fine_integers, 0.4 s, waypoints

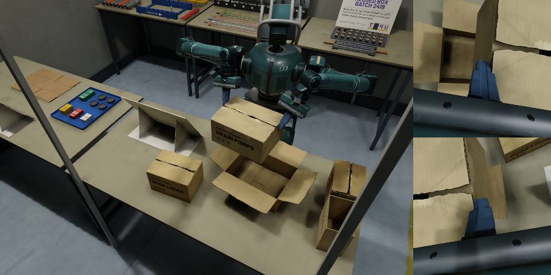R 472 -129 404, 42 8 -90, -21 -96 -18, 0. L 539 127 400, 36 -32 -88, -37 -91 19, 0. Base. Camera 1440 183 1170, -67 -28 -69, -35 93 -4
47217,-12929,40408,-29217,3642,-6327,0,53923,12732,39979,27665,-4789,6113,0,0,0,0

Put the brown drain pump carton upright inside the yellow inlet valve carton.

47251,-12099,40478,-28942,3415,-6321,41,53571,11785,40054,27387,-4955,6064,21,93,1485,47
